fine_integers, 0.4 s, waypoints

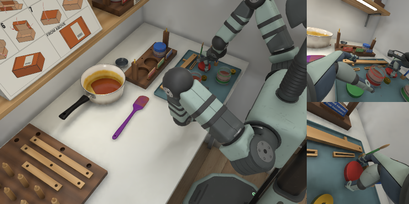R 434 -346 16, -2 -1 -100, 64 -77 0, 64, tips 13 4 104, 20 84 106, 5 78 105, -8 34 56. L 409 -104 91, 1 -92 -40, -100 0 -1, 81, tips 13 8 104, 20 -86 105, 5 -87 105, -9 -34 55. Base. Camera 116 724 971, 32 -57 -76, -85 -52 3
43381,-34561,1598,29468,10745,-287,6404,1265,444,10439,1993,8439,10562,495,7777,10516,-808,3374,5558,40856,-10429,9091,15039,-15139,9990,8060,1260,813,10400,1993,-8619,10532,540,-8692,10544,-851,-3400,5527,0,0,0

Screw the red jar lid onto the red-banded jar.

43318,-34578,1549,29466,10950,-249,4259,1465,3444,10039,1954,6980,10806,480,5848,10217,-807,3380,5138,40882,-10448,9089,14963,-15177,10002,8060,1272,719,10466,1992,-8692,10538,545,-8657,10546,-852,-3403,5386,-57,0,-1
